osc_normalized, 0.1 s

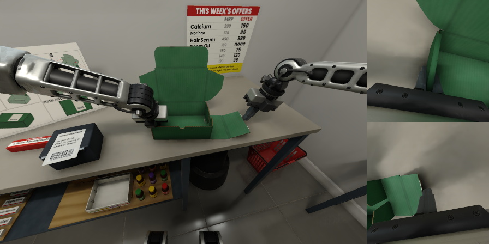R 515 -263 38, 14 22 -97, 2 -98 -22, 0. L 499 111 24, 52 1 -85, 2 -100 0, 9. Base. Head 0 42. Camera 121 0 364, 74 0 -67, 0 -100 0

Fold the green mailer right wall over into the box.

[0.001, 0.002, -0.008, 0.000, 0.000, 0.000, 0.99, 0.000, 0.000, 0.000, 0.000, 0.000, 0.000, 1.00, 0.000, 0.000, 0.000, 0.000, 0.000]
